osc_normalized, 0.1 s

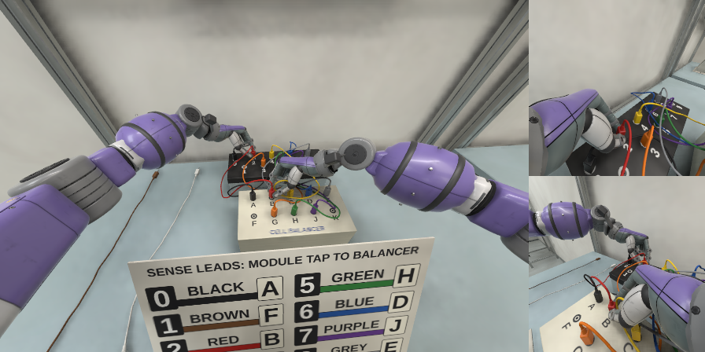R 462 -26 129, -36 53 -77, 82 57 1, 0, tips 16 37 124, 17 58 125, 7 45 63, -11 43 56. L 638 44 121, -27 -58 -76, -90 43 0, 1, tips 15 -35 124, 17 -57 125, 6 -45 63, -10 -43 56. Base. Head 0 46. Camera 147 0 511, 70 0 -72, 0 -100 0

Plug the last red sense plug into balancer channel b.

[0.002, 0.009, -0.003, 0.000, 0.000, 0.000, 1.00, 0.000, 0.000, 0.000, 0.000, 0.000, 0.000, 0.000, 0.000, 0.000, 0.000, 0.000, 0.000, 0.003, -0.007, -0.003, 0.000, 0.000, 0.000, 1.00, 0.000, 0.000, 0.000, 0.000, 0.000, 0.000, 0.000, 0.000, 0.000, 0.000, 0.000, 0.000, 0.000, 0.000, 0.000, 0.000, 0.000]
